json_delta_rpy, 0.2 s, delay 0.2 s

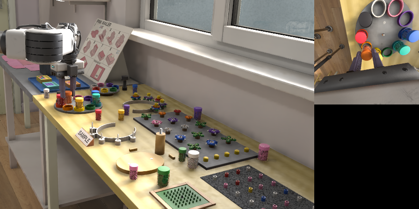R 684 -77 68, 0 1 -100, 98 -17 -1, 29. Base. Camera -212 -1168 488, 76 57 -31, 62 -79 5

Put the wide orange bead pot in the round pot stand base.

{"arm": {"position": {"x": -0.1, "y": -0.2, "z": -7.4}, "grip": 0.22}}
